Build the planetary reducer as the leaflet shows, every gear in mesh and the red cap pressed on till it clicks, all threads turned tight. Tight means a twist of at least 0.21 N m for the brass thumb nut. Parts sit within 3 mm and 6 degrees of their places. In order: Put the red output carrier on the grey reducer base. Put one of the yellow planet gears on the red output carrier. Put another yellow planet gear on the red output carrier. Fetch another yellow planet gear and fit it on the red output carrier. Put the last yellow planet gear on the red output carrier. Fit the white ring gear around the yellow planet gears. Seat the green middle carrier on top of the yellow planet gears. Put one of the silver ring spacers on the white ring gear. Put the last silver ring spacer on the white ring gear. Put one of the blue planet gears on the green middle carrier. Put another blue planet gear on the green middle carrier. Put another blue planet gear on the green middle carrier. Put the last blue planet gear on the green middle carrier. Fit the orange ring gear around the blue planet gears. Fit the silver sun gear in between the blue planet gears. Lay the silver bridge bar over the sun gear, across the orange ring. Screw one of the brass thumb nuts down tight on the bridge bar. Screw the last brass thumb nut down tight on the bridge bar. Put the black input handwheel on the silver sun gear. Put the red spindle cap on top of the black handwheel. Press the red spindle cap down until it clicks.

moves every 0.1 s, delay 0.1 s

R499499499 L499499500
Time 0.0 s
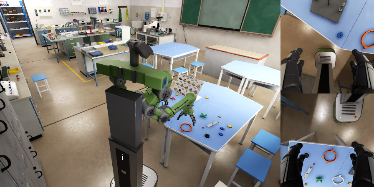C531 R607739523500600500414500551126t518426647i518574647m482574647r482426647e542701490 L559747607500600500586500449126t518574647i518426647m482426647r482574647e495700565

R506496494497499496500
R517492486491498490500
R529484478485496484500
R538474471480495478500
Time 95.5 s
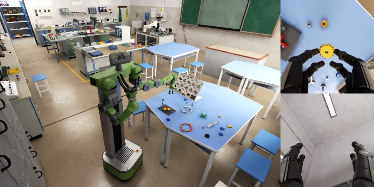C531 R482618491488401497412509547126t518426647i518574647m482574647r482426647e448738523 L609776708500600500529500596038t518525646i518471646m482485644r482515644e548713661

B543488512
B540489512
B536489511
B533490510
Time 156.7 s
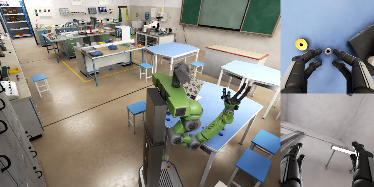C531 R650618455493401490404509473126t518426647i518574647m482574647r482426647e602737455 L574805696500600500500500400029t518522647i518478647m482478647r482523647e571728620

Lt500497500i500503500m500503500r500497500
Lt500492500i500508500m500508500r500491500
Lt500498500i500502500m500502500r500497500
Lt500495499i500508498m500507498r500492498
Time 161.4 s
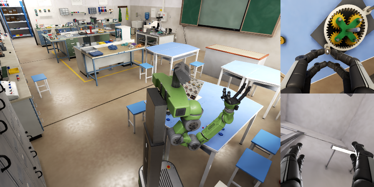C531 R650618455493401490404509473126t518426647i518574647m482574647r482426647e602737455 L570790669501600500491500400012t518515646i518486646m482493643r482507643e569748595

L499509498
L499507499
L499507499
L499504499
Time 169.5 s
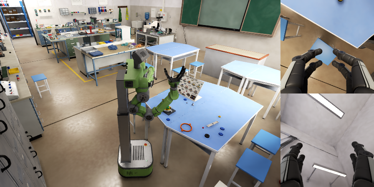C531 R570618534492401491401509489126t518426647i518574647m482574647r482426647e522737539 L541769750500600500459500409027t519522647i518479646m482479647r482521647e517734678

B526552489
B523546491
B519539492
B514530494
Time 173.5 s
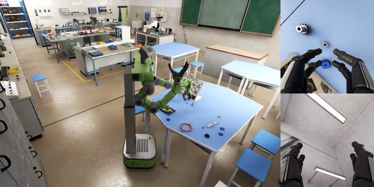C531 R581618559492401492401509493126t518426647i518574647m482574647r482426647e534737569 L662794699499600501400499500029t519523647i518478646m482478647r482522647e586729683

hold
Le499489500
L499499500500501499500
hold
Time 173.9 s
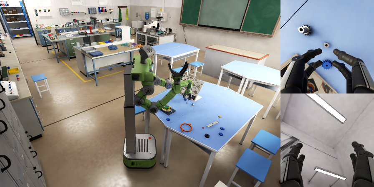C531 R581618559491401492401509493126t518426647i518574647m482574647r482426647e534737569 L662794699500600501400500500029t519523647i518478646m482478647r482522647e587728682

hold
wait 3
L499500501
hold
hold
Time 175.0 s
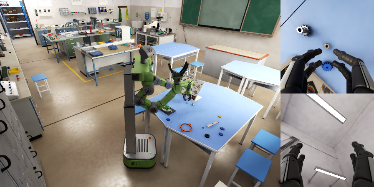C531 R581618559491401492401509493126t518426647i518574647m482574647r482426647e534737569 L663798698500600500400500500029t519523647i518478646m482478647r482522647e587728683

L501517498
L499509499
L498505500
hold
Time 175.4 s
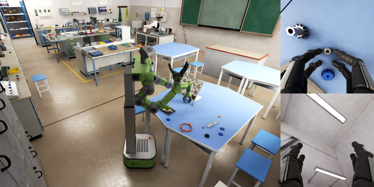C531 R581618559491401492401509493126t518426647i518574647m482574647r482426647e534737569 L663805698500600500400500500029t519523647i518478646m482478646r482522647e589727683

Lm500499500
hold
hold
Lt500494500i500505500m500505500r500495500
Lt500489500i500510500m500511500r500489500
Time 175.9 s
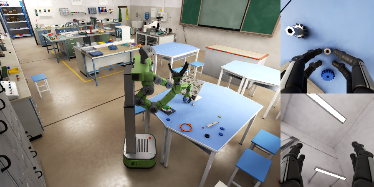C531 R581618559491401492401509493126t518426647i518574647m482574647r482426647e534737569 L663805698500600500400500500029t519523647i518478646m482478646r482522646e589727683

Lt500497499i500505499m500504499r500495499
Lt500494498i500510497m500510497r500490497
Lt500491496i500514495m500513495r500487495
Li500512496
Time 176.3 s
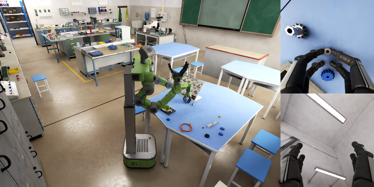C531 R581618559491401492401509493126t518426647i518574647m482574647r482426647e534737569 L663805698500600500400500500014t519516646i518486645m482488645r482512645e589727683

Lm500507498r500493498
Lt500491497i500511496
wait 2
L499494499
L499487499500501500500
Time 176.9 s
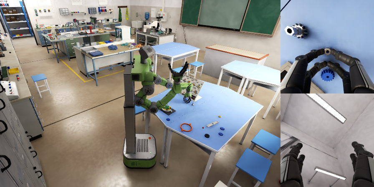C531 R581618559491401492401509493126t518426647i518574647m482574647r482426647e534737569 L663805698500600499400500500012t519514646i518486646m482494643r482506643e589727683

L497479498500503500500
L493474494500506500500
L483474483500512500500
L473476471500519501500
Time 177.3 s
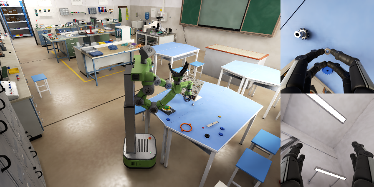C531 R581618559491401492401509493126t518426647i518574647m482574647r482426647e534737569 L662796696501600500400501507012t519514646i518486646m482494643r482506643e586730682

L466480464500524501500
L464482461500527501500
L463484460500529501500
L463484460500531501500
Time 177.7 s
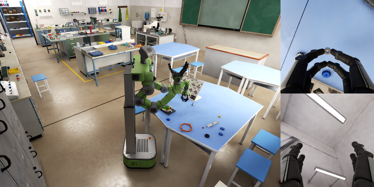C531 R581618558491401492401509493126t518426647i518574647m482574647r482426647e534737568 L648788681501600500409501541012t519514646i518486646m482494643r482506643e573739675

L463484461500532501500
L463484461500533502500
L464484460500534502500
L464484460500534502500
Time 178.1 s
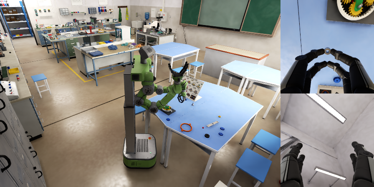C531 R581618559491401492401509493126t518426647i518574647m482574647r482426647e534737569 L633781665501600500437501577012t519514646i518486646m482494643r482506643e560741668

L463484461499532501500
L462484461499531501500
L460487463500529501500
L459493466500526502500
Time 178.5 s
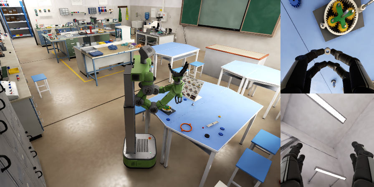C531 R581618558491401492401509493126t518426647i518574647m482574647r482426647e534737569 L618774648501600500478501597012t519514646i518486646m482494643r482506643e547738664

L464506475500522502500
L471518484499518501500
L482522492499511501500
L493518497
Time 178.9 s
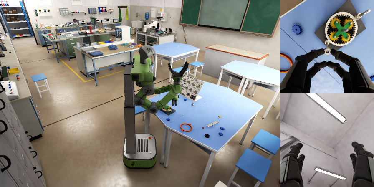C531 R581618558491401492401509493126t518426647i518574647m482574647r482426647e534737568 L604778639500600500507500600012t519514646i518486646m482494643r482506643e536739663

L499509500
hold
hold
hold
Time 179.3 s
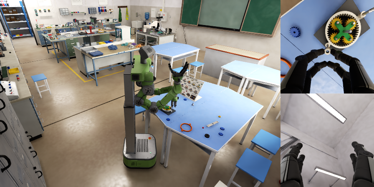C531 R581618558491401492401509493126t518426647i518574647m482574647r482426647e534737569 L603782639499600499508501600012t519514646i518486646m482494643r482506643e534742664

L500503501
L501507501501500500500
L500507501e500501500
L500506500e499499501
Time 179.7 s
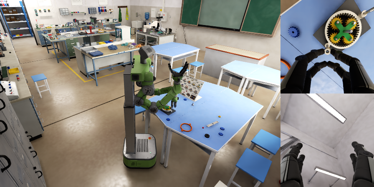C531 R581618558491401492401509493126t518426647i518574647m482574647r482426647e534737568 L604783639499600500508500600012t519514646i518486646m482494643r482506643e535743664

L499506500e499501501
L499505500e500503500
L499502500e500502500
Le500500500
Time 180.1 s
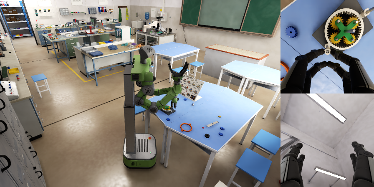C531 R581618558491401492401509493126t518426647i518574647m482574647r482426647e534737569 L604786639499600500508500600012t519514646i518486646m482494643r482506643e534743664

hold
hold
L499506500
L499513500
L499516501
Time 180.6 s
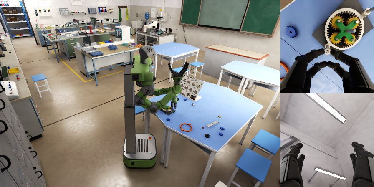C531 R581618558491401492401509493126t518426647i518574647m482574647r482426647e534737568 L604787639499600500508500600012t519514646i518486646m482494643r482506643e534744664

L499516501
L499513500
L499509500
L499508501
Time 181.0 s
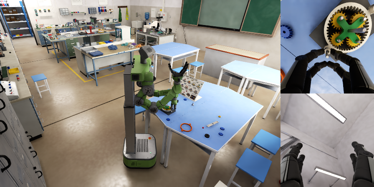C531 R581618558491401492401509493126t518426647i518574647m482574647r482426647e534737568 L604794639499600500508500600012t519514646i518486646m482494643r482506643e533747664

L499508501
hold
L499501500
hold
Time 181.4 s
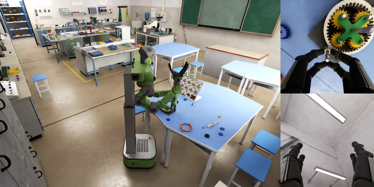C531 R581618558491401492401509493126t518426647i518574647m482574647r482426647e534737569 L604796639499600500508500600012t519514646i518486646m482494643r482506643e533748664

hold
Lt500496499i500506498m500502499r500498499
Lt500501500i500501500m500501500r500499500
Li500499500m500499500r500501500
Lt500502500i500499500m500498500r500502500
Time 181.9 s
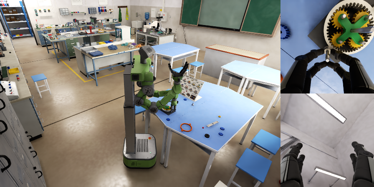C531 R581618558491401492401509493126t518426647i518574647m482574647r482426647e534737569 L604796639499600500508500600013t519514646i518485646m482493643r482507644e533748664

Lt500503500i500498500m500497500r500503500
Lt500504500i500497500m500497500r500503500
Lt500507501i500495500m500491502r500509502
Lt500508501i500496500m500490502r500510502
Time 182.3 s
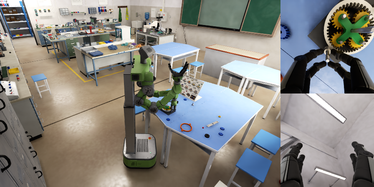C531 R581618558491401492401509493126t518426647i518574647m482574647r482426647e534737569 L604796639499600500508500600017t519516645i518483646m482491644r482509644e533748664

Lt500508502m500491502r500509502
Lt500507502r500506501
Lt499506502m500497501
Lm500498501r500502501
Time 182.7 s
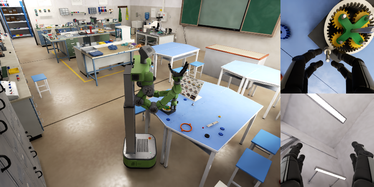C531 R581618558491401492401509493126t518426647i518574647m482574647r482426647e534737569 L604796639499600500508500600027t519522646i518479646m482481646r482519646e533748664

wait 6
Lt500504502
hold
L499499501t500511501i500494500m500494500r500506500
L499494501t500518500i500488500m500488500r500512500
L499487501t500519499i500488500m500488500r500512500
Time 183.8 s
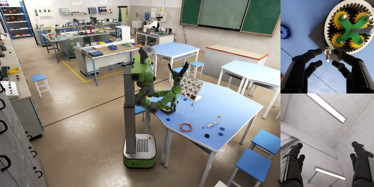C531 R581618558491401492401509493126t518426647i518574647m482574647r482426647e534737569 L604796639499600500508500600032t518526647i518478646m482478647r482522647e533748664

L500479501t500505499
L499476501t500496500i500496500m500496500
L499475500t500493500
L499475500
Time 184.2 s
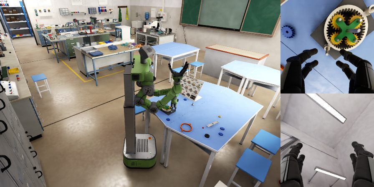C531 R581618558491401492401509493126t518426647i518574647m482574647r482426647e534737569 L604789639500600500508500600057t518539647i518466646m482466647r482534647e534745664

L500475500500501500500
L502476505500506500500
L507477516500514500500
L514483526500522500500
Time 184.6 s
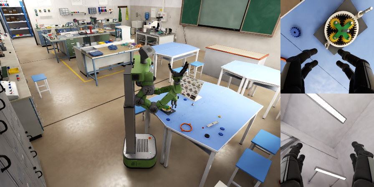C531 R581618558491401492401509493126t518426647i518574647m482574647r482426647e534737569 L604778640500600500512500599053t518535647i518466646m482466647r482534647e535739664

L521495534500528500500
L526505538500532500500
L527509537500533500500
Re500501500 L526510534500533499500e517491506
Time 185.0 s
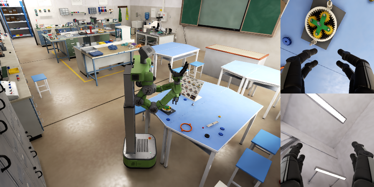C531 R581618558491401492401509493126t518426647i518574647m482574647r482426647e534737569 L612775653499600500548501588053t518535647i518466646m482466647r482534647e540734665

L525509531500533498500
L524509530500534498500
L522509529501534499500
L522509529501533499500
